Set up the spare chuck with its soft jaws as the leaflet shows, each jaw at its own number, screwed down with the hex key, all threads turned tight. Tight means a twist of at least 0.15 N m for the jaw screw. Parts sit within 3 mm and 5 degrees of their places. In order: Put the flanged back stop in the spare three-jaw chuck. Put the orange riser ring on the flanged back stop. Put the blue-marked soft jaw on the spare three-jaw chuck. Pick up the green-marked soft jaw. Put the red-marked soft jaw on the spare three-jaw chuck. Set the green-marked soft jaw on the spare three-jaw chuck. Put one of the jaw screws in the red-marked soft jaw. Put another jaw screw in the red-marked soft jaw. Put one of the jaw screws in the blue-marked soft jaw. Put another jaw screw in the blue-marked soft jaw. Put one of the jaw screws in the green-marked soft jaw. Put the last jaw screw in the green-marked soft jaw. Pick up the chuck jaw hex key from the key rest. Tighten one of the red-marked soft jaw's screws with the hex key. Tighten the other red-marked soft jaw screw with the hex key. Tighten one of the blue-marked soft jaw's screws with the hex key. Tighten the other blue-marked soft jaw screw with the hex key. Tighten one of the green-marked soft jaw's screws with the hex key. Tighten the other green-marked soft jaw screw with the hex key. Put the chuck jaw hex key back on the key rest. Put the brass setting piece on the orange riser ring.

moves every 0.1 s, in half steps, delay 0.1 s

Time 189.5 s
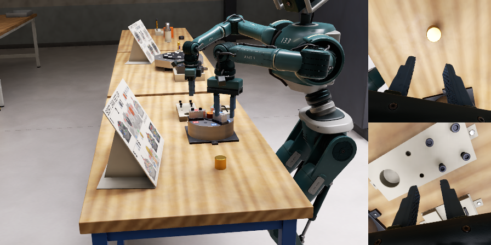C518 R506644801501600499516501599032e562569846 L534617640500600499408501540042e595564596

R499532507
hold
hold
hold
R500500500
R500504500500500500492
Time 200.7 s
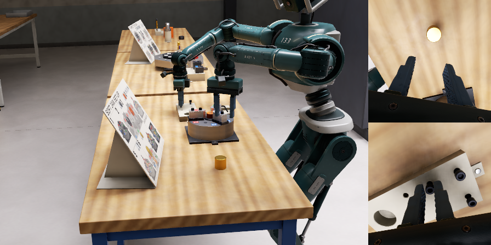C518 R493654800501600499515500599012e552571838 L534617640500600499408501540042e594564596

hold
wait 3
R500462500e507478504
R501426496
R509416476
R520430451500500500500
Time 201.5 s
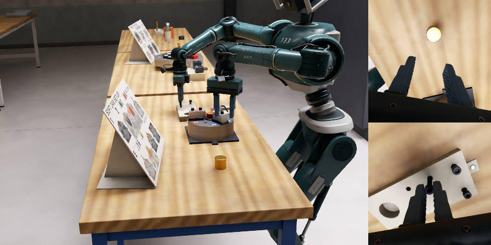C518 R494641798501600499515501599012e554566839 L534617640500600499408501540042e594564596

R532450424
R541466402
R546472393e474472466
R547474392
R547474392
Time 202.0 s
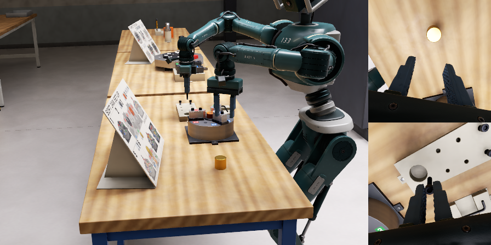C518 R504632776500600500515500599012e549559831 L534617639500600499408501540042e594564596

R546474393
R546474393
R548474395e469470431
R548474395499500501500e472468423
R546474393e475472420
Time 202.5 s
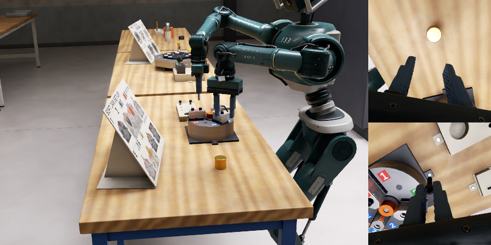C518 R518624744500600500515500599012e540552814 L534617640500600499408501540042e594564596

R546474393
R546476393
R545482397
R541494408
R526520442
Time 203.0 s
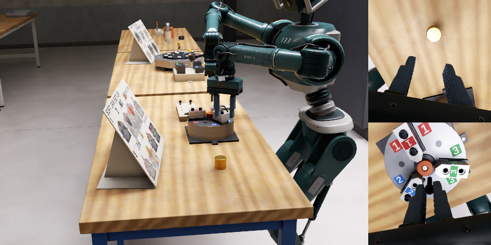C518 R530619718500600500515500599012e535547789 L534617639500600499408501540042e594564596

R509542478
R500534497
hold
hold
hold
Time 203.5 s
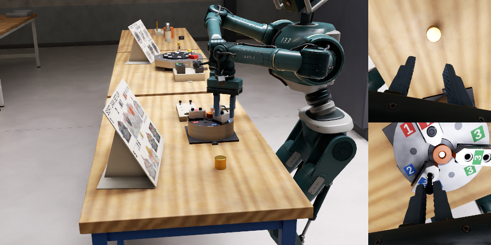C518 R532625713500600500515500599012e534550786 L534617640500600499408501540042e594564596

hold
R499502501
R499508501
R499510501
R499510501
R500512500
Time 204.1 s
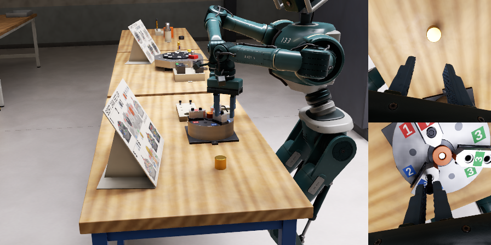C518 R532627713500600500515500599012e533551786 L534617640500600499408501540042e594564596

R500512500
R500510500
R500510500
R500512500
R500512500
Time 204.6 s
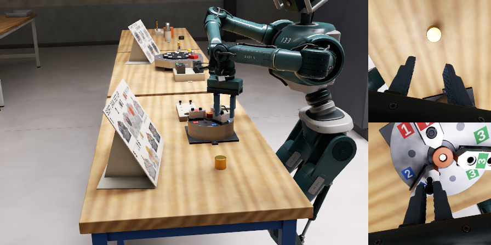C518 R532630713500600500515500599012e533552785 L534617639500600499408501540042e594564596

R500510500
R501510499
R501512499
R500512500
R499510501
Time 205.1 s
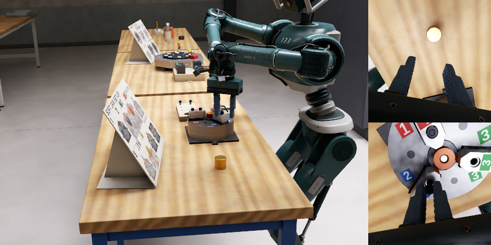C518 R532633713500600500515500599012e532554784 L534617639500600499408501540042e594564596

R500510500
R500510500
R500510500
R500508500
hold
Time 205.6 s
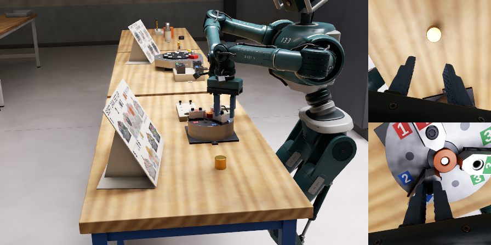C518 R532636713500600500515500599012e532555784 L534617640500600499408501540042e594564596

R500502500
hold
hold
R500504500500500500512
hold
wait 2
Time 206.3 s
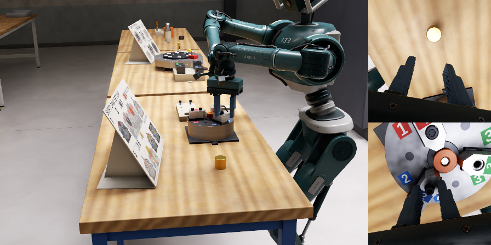C518 R532636713500600500515500599024e532555784 L534617640500600499408501540042e594564596

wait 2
R499468510500500500508e508476512
R493440526
R483458560
R475496596
R470512613
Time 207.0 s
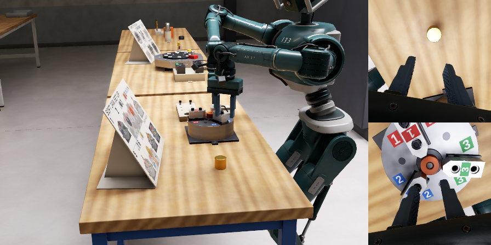C518 R527629729500600499515501599032e535551798 L534617639500600499408501540042e595564596

R471514612
R472516610
R472518610
R471516609e543514583
R470516610e549514580
